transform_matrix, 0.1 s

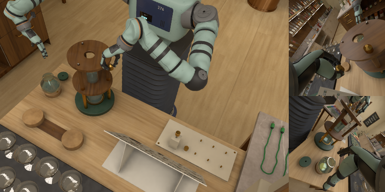R 433 -430 232, 0 0 -100, 21 98 0, 81, tips 9 -12 102, 18 91 103, 4 93 105. L 426 0 374, 0 0 -100, -76 65 0, 18, tips 13 -26 104, 18 -57 106, 3 -55 106. Base. Camera 1005 438 1115, -56 -26 -79, -51 85 8
right matrix: -0.978 0.209 0.001 0.433 0.209 0.978 0.001 -0.430 -0.001 0.001 -1.000 0.232; gripper: 0.081; thumb: 0.009 -0.012 0.102; index: 0.018 0.091 0.103; middle: 0.004 0.093 0.105
left matrix: -0.654 -0.756 -0.004 0.426 -0.756 0.654 0.003 0.000 0.001 0.005 -1.000 0.374; gripper: 0.018; thumb: 0.013 -0.026 0.104; index: 0.018 -0.057 0.106; middle: 0.003 -0.055 0.106
base: 0.000 0.000 0.000

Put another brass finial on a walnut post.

right matrix: -0.978 0.209 0.002 0.433 0.209 0.978 0.001 -0.431 -0.002 0.001 -1.000 0.232; thumb: 0.009 -0.012 0.103; index: 0.018 0.091 0.104; middle: 0.004 0.092 0.105
left matrix: -0.593 -0.805 0.000 0.442 -0.805 0.593 -0.004 -0.047 0.003 -0.002 -1.000 0.388; gripper: 0.002; thumb: 0.013 -0.031 0.102; index: 0.018 -0.054 0.105; middle: 0.003 -0.050 0.103
